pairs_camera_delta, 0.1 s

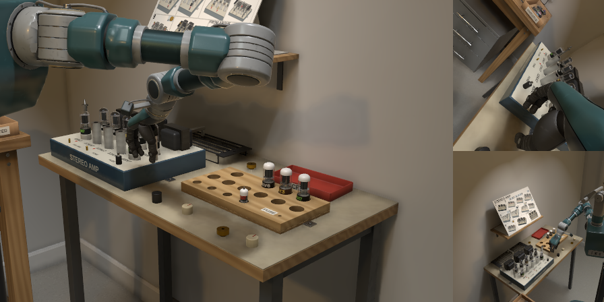R -204 9 1448, 7 91 42, -70 -26 67, 41, tips 15 19 125, 24 75 126, 6 74 125, -10 40 66, -21 40 60. Base. Camera 1361, 1 -95 -31

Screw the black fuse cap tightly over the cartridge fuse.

position x=+25 y=+32 z=-26 rotation rx=+4.1 ry=+2.5 rz=-6.1 grip=-8 thumb thumb_x=+0 thumb_y=+6 thumb_z=-1 index index_x=+0 index_y=-4 index_z=-1 middle middle_x=+0 middle_y=-4 middle_z=-1 ring ring_x=+0 ring_y=+0 ring_z=-3 little little_x=+0 little_y=+0 little_z=-3 | base forward=+0 left=+0 turn_left=+0.0
